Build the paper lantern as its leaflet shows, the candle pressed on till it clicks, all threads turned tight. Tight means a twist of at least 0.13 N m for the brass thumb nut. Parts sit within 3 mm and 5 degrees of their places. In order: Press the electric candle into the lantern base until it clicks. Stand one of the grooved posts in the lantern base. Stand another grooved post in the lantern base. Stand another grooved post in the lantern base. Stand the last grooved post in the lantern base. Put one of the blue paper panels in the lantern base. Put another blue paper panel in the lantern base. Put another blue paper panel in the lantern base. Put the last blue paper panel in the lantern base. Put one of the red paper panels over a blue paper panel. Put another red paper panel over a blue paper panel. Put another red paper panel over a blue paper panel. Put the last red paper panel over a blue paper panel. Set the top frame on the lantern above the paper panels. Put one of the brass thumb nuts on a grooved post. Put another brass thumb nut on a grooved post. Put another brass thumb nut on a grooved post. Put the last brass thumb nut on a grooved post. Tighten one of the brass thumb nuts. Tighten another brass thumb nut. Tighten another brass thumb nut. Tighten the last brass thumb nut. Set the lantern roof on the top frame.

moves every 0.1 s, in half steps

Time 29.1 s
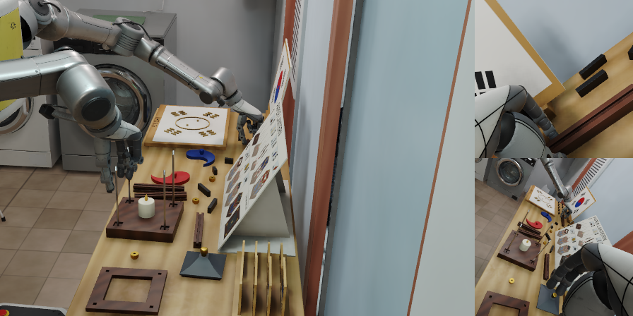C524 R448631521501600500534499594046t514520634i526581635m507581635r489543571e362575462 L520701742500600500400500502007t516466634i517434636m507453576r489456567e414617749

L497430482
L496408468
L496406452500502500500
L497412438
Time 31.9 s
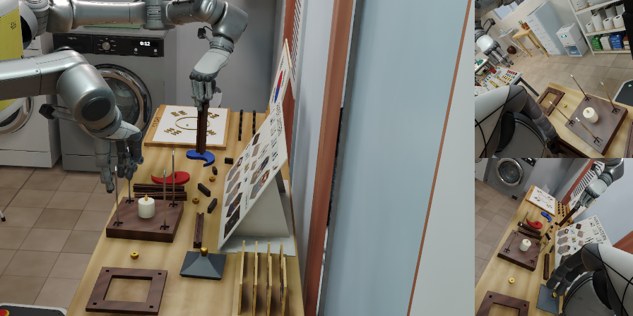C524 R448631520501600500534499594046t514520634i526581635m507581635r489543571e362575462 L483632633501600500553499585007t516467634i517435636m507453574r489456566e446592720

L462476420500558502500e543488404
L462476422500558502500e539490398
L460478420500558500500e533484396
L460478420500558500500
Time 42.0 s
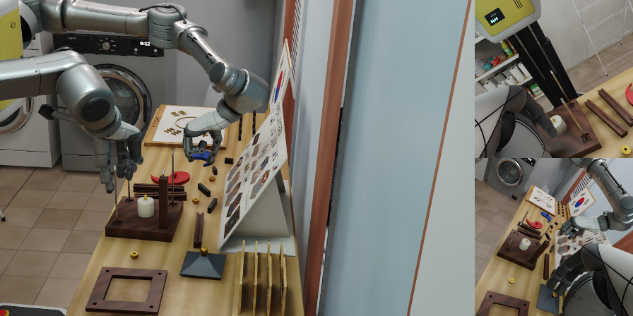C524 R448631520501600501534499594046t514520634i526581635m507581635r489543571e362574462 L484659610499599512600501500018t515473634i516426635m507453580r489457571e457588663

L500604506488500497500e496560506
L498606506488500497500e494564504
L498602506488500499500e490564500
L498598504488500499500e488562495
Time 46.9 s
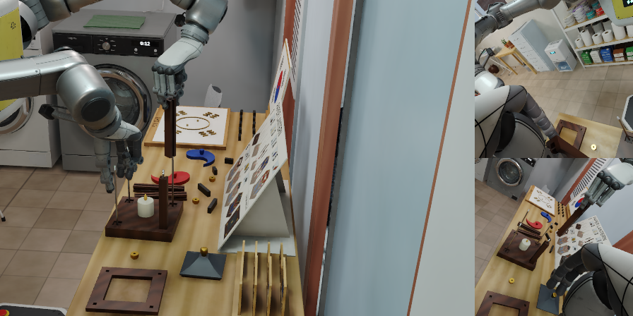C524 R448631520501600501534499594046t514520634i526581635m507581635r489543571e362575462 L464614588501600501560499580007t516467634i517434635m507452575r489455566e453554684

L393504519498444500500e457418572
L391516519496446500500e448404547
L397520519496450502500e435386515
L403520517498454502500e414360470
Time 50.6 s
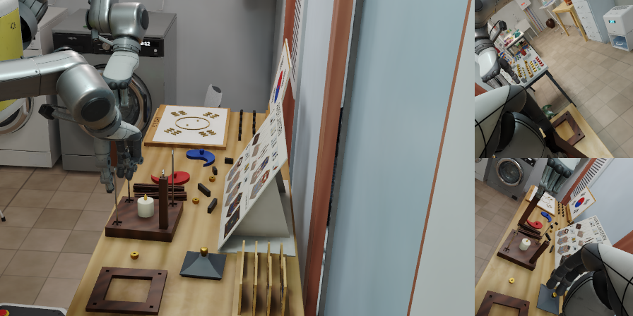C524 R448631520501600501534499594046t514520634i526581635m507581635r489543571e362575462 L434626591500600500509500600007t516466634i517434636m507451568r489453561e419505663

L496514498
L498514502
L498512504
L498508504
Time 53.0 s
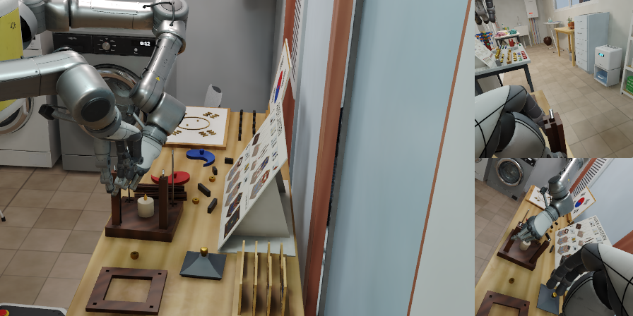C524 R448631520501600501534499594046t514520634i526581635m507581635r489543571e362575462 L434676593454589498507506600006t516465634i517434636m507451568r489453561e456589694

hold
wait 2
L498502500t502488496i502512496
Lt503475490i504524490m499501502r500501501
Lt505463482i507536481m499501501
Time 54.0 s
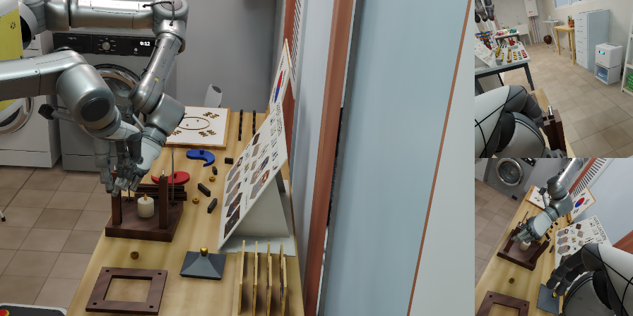C524 R448631520501600501534499594046t514520634i526581635m507581635r489543571e362575462 L434676593456590498507505600004t516463633i517434635m507452569r489454561e456588693

L492504494496500506500t505463481
L498504500498498502500t505462481
L504502508504496496500t505462481m500500499
L498500508504498498500t505463481
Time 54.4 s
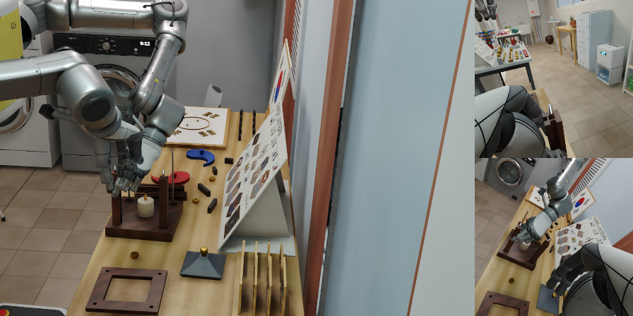C524 R448631520501600501534499594046t514520634i526581635m507581635r489543571e362575462 L434677593455589498506505600004t516463633i517434635m507451568r489453560e456588693

L492502504502500504500t505463481
L498502498496504500500t505463481
L504502494494506496500t505463481
L498502500500504500500t505463481
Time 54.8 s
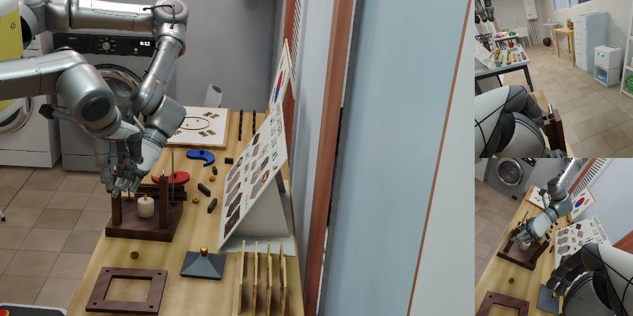C524 R448631520501600501534499594046t514520634i526581635m507581635r489543571e362575462 L434677592455589497508507599004t516463633i517435635m507451567r489453560e456591694

L492502506506502504500t505463481
L494502504502500502500t505463481
L498504500498496498500t505463481
L500506500t505463481
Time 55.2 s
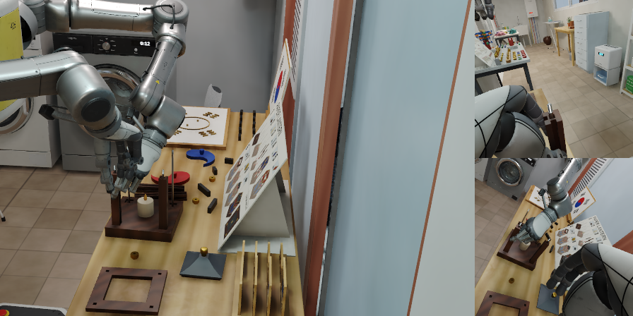C524 R448631520501600501534499594046t514520634i526581635m507581635r489543571e362575462 L433677593455589498507506600004t516463633i517434635m507451567r489453560e456591694

L500506500t505463481
Lt505463481
Lt505463481
Lt505463481
Lt505463481
Lt503471488i506531486
Lt501490497i502511497
Lt500501500i500499500
hold
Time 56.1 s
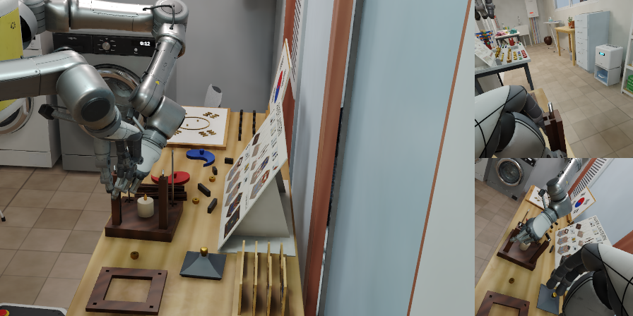C524 R448631520501600501534499594046t514520634i526581635m507581635r489543571e362575462 L434677592455589498507506600006t516465634i517434636m507451567r489453560e456591694

Li500499500
L498502502t500500499
L500500504t500502500i500498500
L508492504t499506500i499494499m500501503r500501503
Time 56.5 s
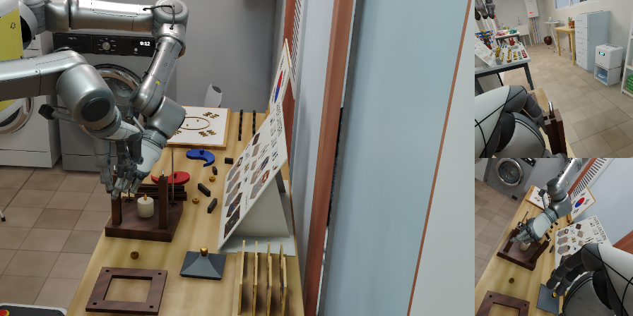C524 R448631520501600501534499594046t514520634i526581635m507581635r489543571e362575462 L434677593455589498507506600010t516467633i517431636m507451567r489453561e456591694

L518480503t499508500i499492499m500501505r500501506
L522456503t499505501i499495500m500501509r500501506e499480512
L522432503i500499500m500500505r500501506e499462514
L514422501m500499504r500502504e499454512
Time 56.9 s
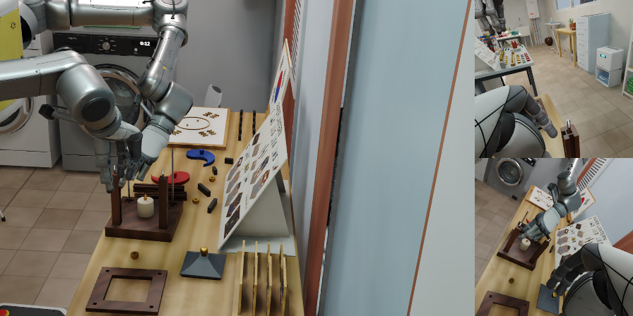C524 R448631520501600501534499594046t514520634i526581635m507581635r489543571e362575462 L439666593455589498507506600018t515473634i516425635m507453575r489455568e455586696

L504424502m500500502r500502504e497454512
L500440502i500501500m500500502e496466510
L498462502m500500502e498476502
L498482500m500500502e500490498
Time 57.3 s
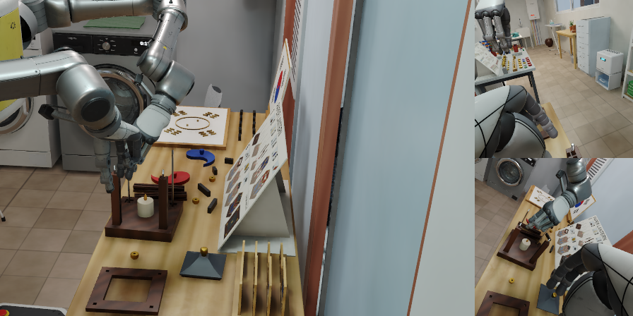C524 R448631520501600501534499594046t514520634i526581635m507581635r489543571e362575462 L440655593455589498507506600018t515473634i516425635m507453577r489457571e455578698

Lm500500502
Lm500500502
hold
L498500502 B499500500
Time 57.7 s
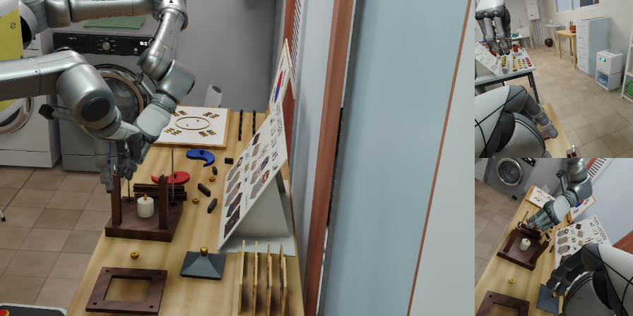C524 R448631520501600501534499594046t514520634i526581635m507581635r489543571e362575462 L440654593455589498507506600018t515473634i516426635m507453580r489457571e455578698

B490499499
B476498498
B466497498
B465496498
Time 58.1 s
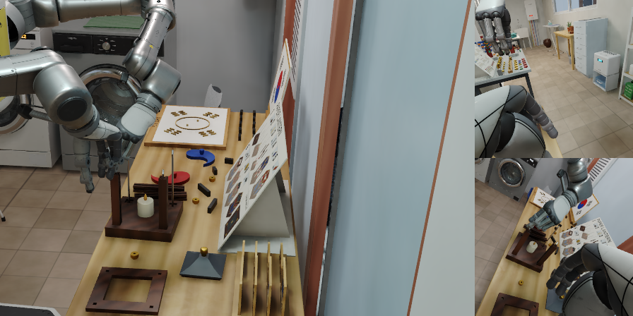C524 R436631520501600501535499594046t514520634i526581635m507581635r489543571e352574462 L428653592455589498508506600018t515473634i516426635m507453580r489457571e446577698

B474497498
hold
hold
hold
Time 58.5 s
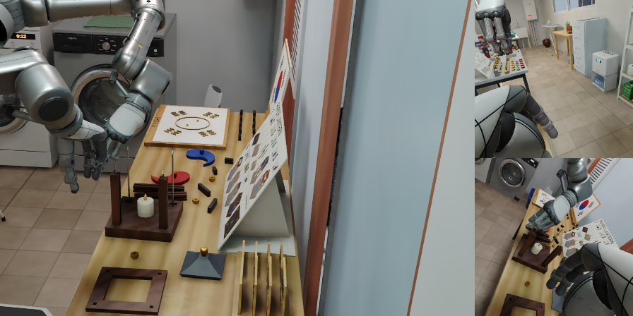C524 R433632519500600501535499594046t514520634i526581635m507581635r489543571e345575461 L425654592454589498508506600018t515473634i516426635m507453580r489457571e440578697

hold
hold
hold
hold
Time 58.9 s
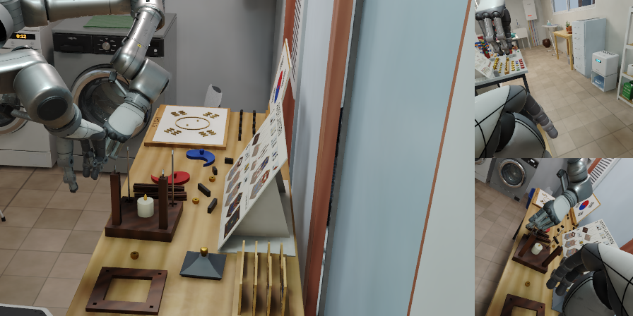C524 R431631519501600501535499594046t514520634i526581635m507581635r489543571e345575461 L424654592455589498508506600018t515473634i516426635m507453580r489457571e440577697

hold
Le499528512
Le495566526
L496500502e491592526
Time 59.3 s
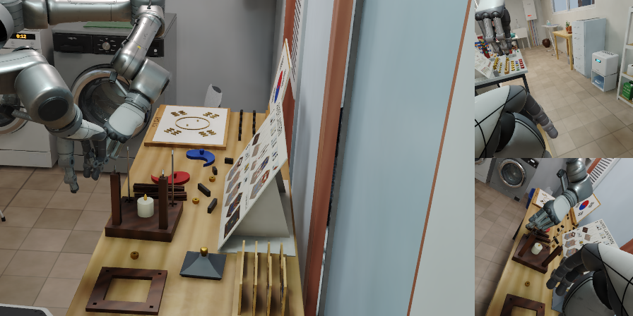C524 R432631519501600501535499594046t514520634i526581635m507581635r489543571e345575461 L424654592455589498508506600018t515473634i516426635m507453580r489457571e439584700

L498502502e485608527
Le481612517
Le476614507
Le470618497
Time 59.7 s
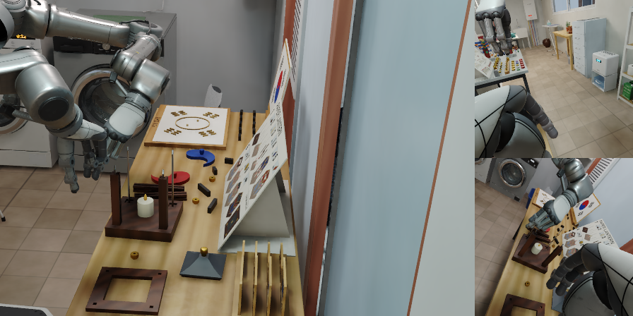C524 R432631519501600501535499594046t514520634i526581635m507581635r489543571e345575461 L424654592455589498508506600018t515473634i516426635m507453580r489457571e435608704

Le465616488
Le461612476
Le456610464
Le452606452
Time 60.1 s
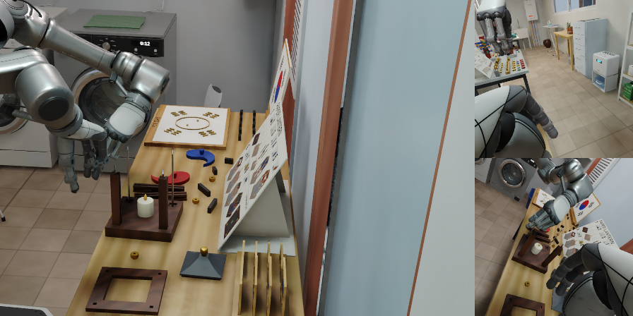C524 R432631519501600501535499594046t514520634i526581635m507581635r489543571e345575461 L424654592455589498507506600018t515473634i516426635m507453580r489457571e426633699

L498502500e460580454
Le481538473
hold
hold
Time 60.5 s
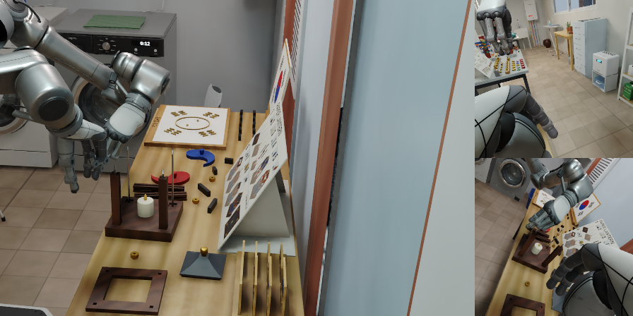C524 R432631519501600501535499594046t514520634i526581635m507581635r489543571e345575461 L424654592455589498507506600018t515473634i516426635m507453580r489457571e421644693

hold
L501496520500500498500
L508492542500500496500
L513488567500500492500
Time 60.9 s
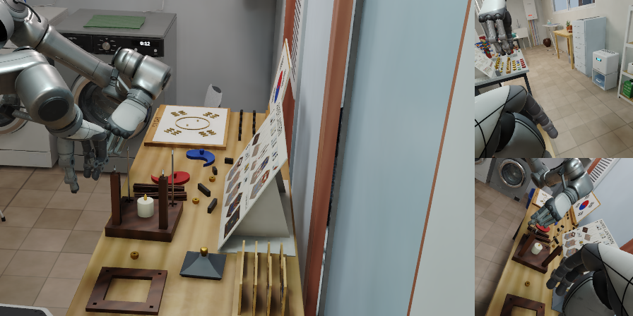C524 R432631519501600501535499594046t514520634i526581635m507581635r489543571e345575461 L425652598457590498508506600018t515473634i516426635m507453580r489457571e421643697

L520486587501498488500
L521488597501498486500
L521492601501498482500
L521500603503498478500e464484584
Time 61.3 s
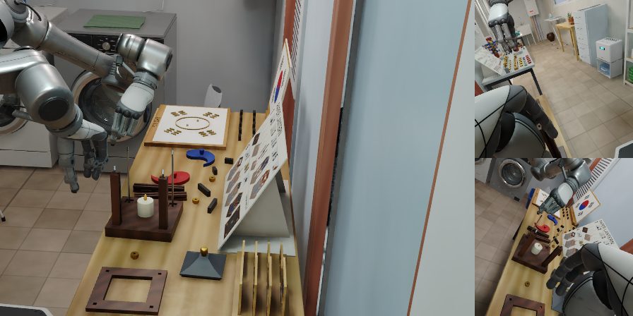C524 R432631519501600501535499594046t514520634i526581635m507581635r489543571e345575461 L431650619469595498506504600018t515473634i516426635m507453580r489457571e416639715

L521512601503498476500e454490580
L519534593503498478500
L516556583503498478500
L513576567503498480500
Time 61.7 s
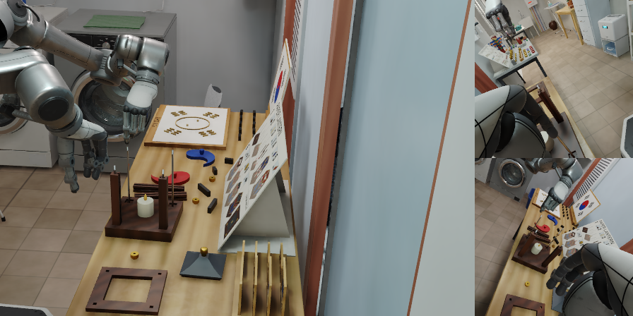C524 R432631519501600501535499594046t514520634i526581635m507581635r489543571e345575461 L435659639486599499504502600018t515473634i516426635m507453580r489457571e403639731

L509588554501498484500
L508596544501498486500
L506600538501500486500
L504598534501500488500e444536511
